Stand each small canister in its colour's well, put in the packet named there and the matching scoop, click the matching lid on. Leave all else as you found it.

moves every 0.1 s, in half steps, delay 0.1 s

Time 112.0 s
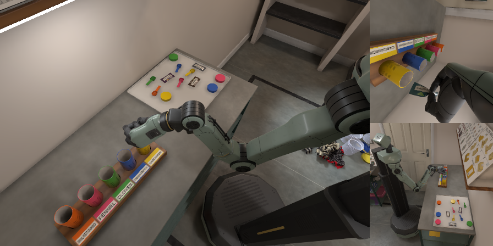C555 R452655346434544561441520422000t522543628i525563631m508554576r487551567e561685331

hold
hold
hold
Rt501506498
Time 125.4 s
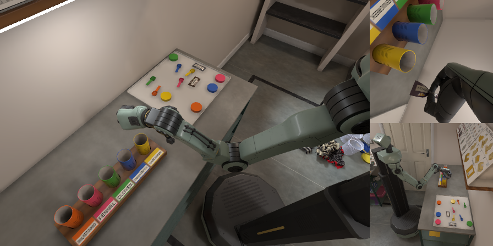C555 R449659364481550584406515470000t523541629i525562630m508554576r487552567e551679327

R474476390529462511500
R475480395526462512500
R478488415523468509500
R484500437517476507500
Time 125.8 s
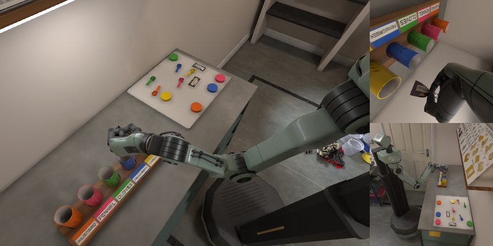C555 R442653340454528584417518448000t523541629i525562630m508554576r487552567e557683319

R491512461508486506500
R496516482505492504500
R497512493
hold
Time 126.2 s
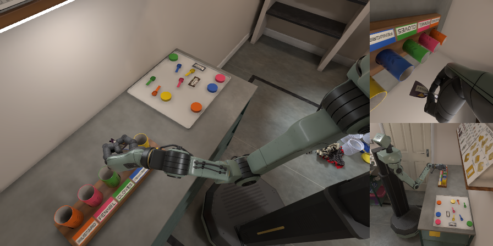C555 R439654330443519580423520440000t523541629i525562630m508554576r487552567e561685317

hold
hold
hold
hold
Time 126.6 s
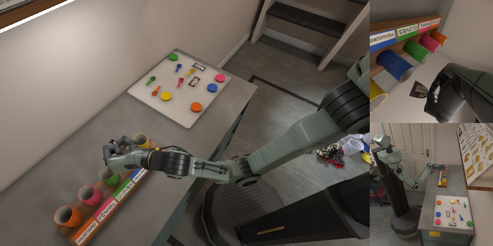C555 R439655329442518580423520439000t523541629i525562630m508554576r487552567e561685317

R502500501
hold
hold
hold
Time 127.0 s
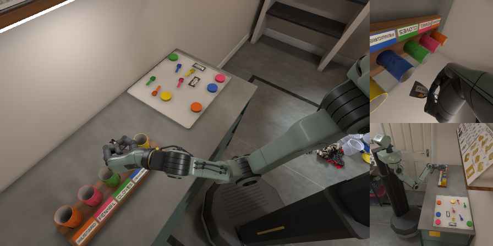C555 R439655329442518580423520439000t523541629i525562630m508554576r487552567e561685317

hold
hold
hold
hold
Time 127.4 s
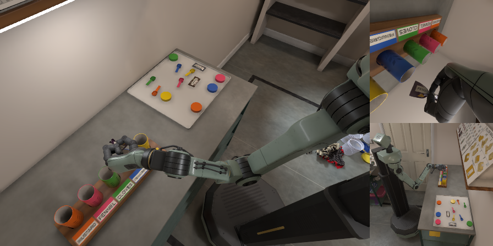C555 R439655329442518580423520439000t523541629i525562630m508554576r487552567e561685317

hold
R496506502495502494500
R492514501491504486500
R490524500490506483500
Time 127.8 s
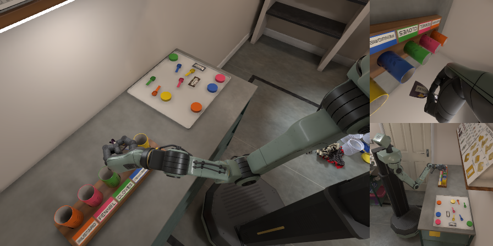C555 R438656329444522580423521440000t523541629i525562630m508554576r487552567e560684317

R490530497490504483500
R491526496493502490500
R492522497
R490514493
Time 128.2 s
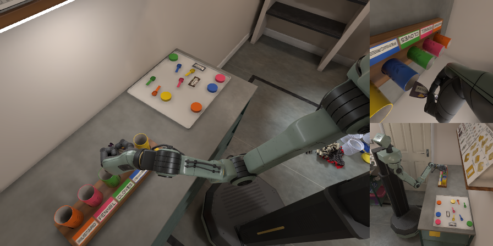C555 R436662329449532579424525440000t523541629i525562630m508554576r487552567e555682316

R487506488499500502500
R491504491493500507500
R500506500487500515500
R511508508482500522500
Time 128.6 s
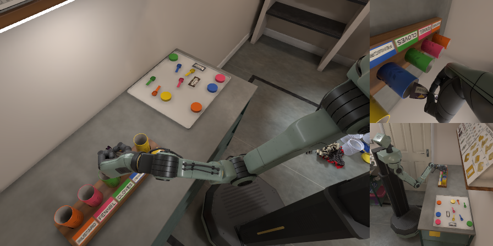C555 R434664327448533578423520440000t523541629i525562630m508554576r487552567e555682316

R518510513480498528500
R521520512482498524500
R520528510487500518500
R514526508492500511500
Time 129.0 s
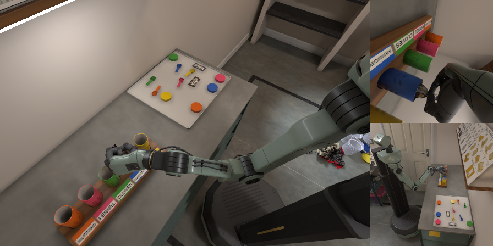C555 R438668329441534573421498438000t523541629i525562630m508554576r487552567e566687320

R506520505496500505500
R503510502
R502504501502500501500
hold
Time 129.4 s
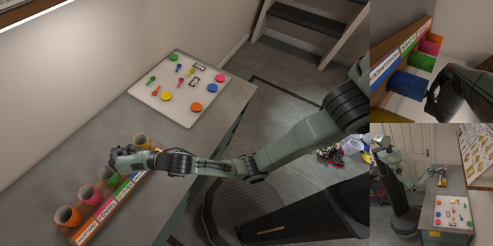C555 R439671330440534573421493438000t523541629i525562630m508554576r487552567e571690321

hold
hold
hold
Rt500502498i500501499m500500502r500498503
Rt500493500i498514501m500500505r500498506
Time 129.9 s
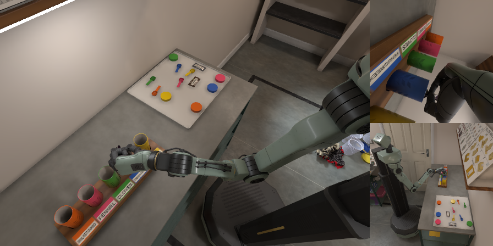C555 R439671330440533573422493438000t523541629i525562630m508554576r487552567e572690321

Rt499487500i497522500m500497510r500497510
Rt500486502i498520500m499499510r500500508
Rt500492501i499511500m499500507r500499506
Rt500498500i500503500m500501504r500499503
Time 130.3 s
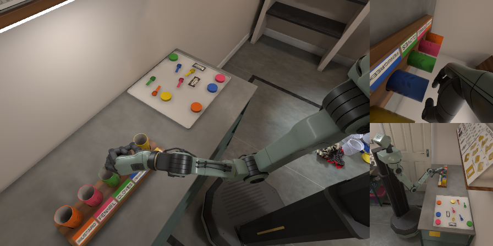C555 R439671330440533573422493438021t522528630i523584630m508552587r487550577e572690321

Rt500500499
hold
hold
hold
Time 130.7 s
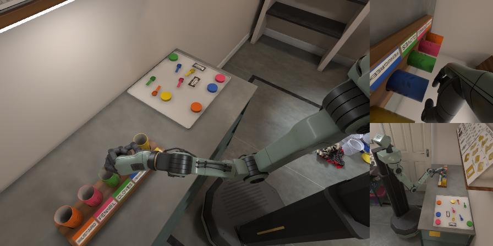C555 R439671330440533573422493438022t522528629i523585630m508552590r487548580e572690321

hold
R502490504
R506482512498502499500
R519480538492508494500
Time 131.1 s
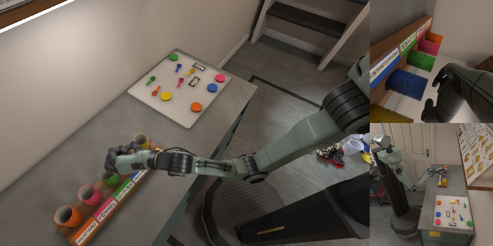C555 R439670331440533573421493439022t522528629i523585630m508552590r487548580e571690321

R532482568485514489500
R542490592481520486500
R547500606476526482500
R548508611473530483500
